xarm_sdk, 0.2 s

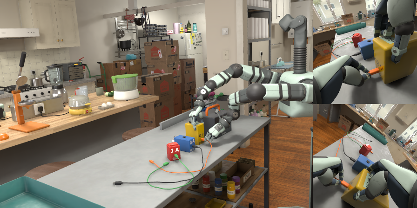R 617 64 100, -14 20 -97, 76 65 3, 40, tips 4 1 103, 12 67 108, 5 40 56, -9 37 47. L 577 89 32, 47 -36 -81, -60 -80 1, 0, tips 12 -37 102, 13 -48 106, 6 -38 53, -9 -36 47. Base. Camera 743 1673 573, 6 -98 -20, -100 -5 -7
right.set_servo_cartesian([616.7, 63.6, 100.2, 178.4, -14.1, 131.3])
right.set_gripper_position(418)
right.move_thumb(3.7, 1.2, 103.5)
right.move_index(11.9, 66.9, 107.6)
right.move_middle(4.9, 40.0, 56.5)
right.move_ring(-8.9, 36.6, 47.0)
left.set_servo_cartesian([576.5, 88.9, 32.5, 179.3, -36.3, -36.7])
left.set_gripper_position(0)
left.move_thumb(12.3, -36.8, 101.9)
left.move_index(13.3, -47.8, 105.9)
left.move_middle(5.7, -37.5, 53.1)
left.move_ring(-8.5, -36.0, 47.1)
base.move(0.0, 0.0, 0.0)

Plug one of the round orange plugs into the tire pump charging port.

right.set_servo_cartesian([612.6, 63.8, 82.5, 180.7, -15.2, 130.2])
right.set_gripper_position(260)
right.move_thumb(14.6, 46.3, 94.5)
right.move_index(15.4, 35.4, 101.0)
right.move_middle(5.6, 39.4, 55.1)
right.move_ring(-8.9, 36.7, 47.1)
left.set_servo_cartesian([577.9, 88.5, 30.9, 179.3, -36.2, -36.8])
left.move_thumb(18.4, -67.1, 81.2)
left.move_index(22.8, -9.0, 79.0)
left.move_middle(5.7, -37.5, 52.9)
left.move_ring(-8.5, -35.3, 47.3)
base.move(-0.1, 0.1, 0.0)
